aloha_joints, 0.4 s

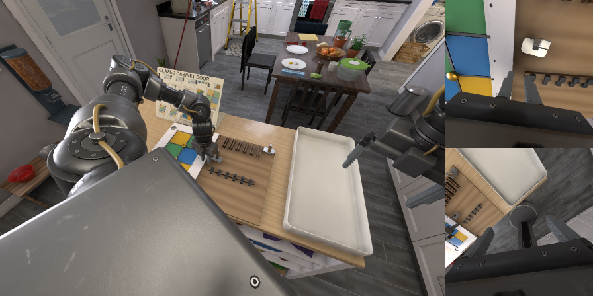R joints 144 -4 -133 106 -31 41 -159, 456 -25 1305, 0 0 -100, 0 -100 0, 110. L joints 75 70 -109 109 -59 -16 -35, 370 472 953, 0 0 -100, 33 -94 0, 24. Torso joints 925. Base. Head 48 50. Camera 101 58 1617, 43 48 -77, 74 -67 0
[1.305, 1.218, -1.908, 1.899, -1.032, -0.271, -0.607, 0.21, 2.515, -0.076, -2.325, 1.847, -0.535, 0.715, -2.774, 1.00, 0.925, 0.000, 0.000, 0.000, 0.839, 0.872]

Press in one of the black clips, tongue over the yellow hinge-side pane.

[1.271, 1.140, -1.886, 1.943, -1.051, -0.322, -0.346, 0.21, 2.516, -0.077, -2.325, 1.847, -0.535, 0.715, -2.774, 1.00, 0.925, 0.000, 0.000, 0.000, 0.837, 0.872]
